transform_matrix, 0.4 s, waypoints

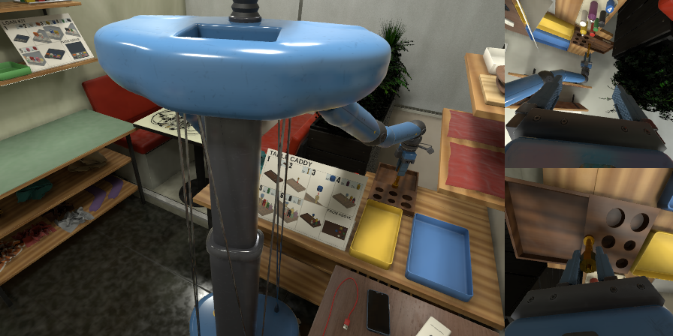R 492 -663 129, 0 0 -100, -100 -2 0, 27. L 511 -85 437, -3 -85 -53, 100 -4 0, 94. Base. Camera -759 -138 915, 82 12 -56, 15 -99 2
right matrix: 0.024 -1.000 -0.002 0.492 -1.000 -0.024 -0.003 -0.663 0.003 0.002 -1.000 0.129; gripper: 0.027
left matrix: 0.020 0.999 -0.030 0.511 0.527 -0.036 -0.849 -0.085 -0.850 0.001 -0.528 0.437; gripper: 0.094
base: 0.000 0.000 0.000

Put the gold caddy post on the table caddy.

right matrix: -0.426 -0.905 0.004 0.491 -0.905 0.426 0.000 -0.663 -0.002 -0.003 -1.000 0.127; gripper: 0.000
left matrix: 0.020 0.999 -0.030 0.511 0.528 -0.036 -0.849 -0.086 -0.849 0.002 -0.528 0.437
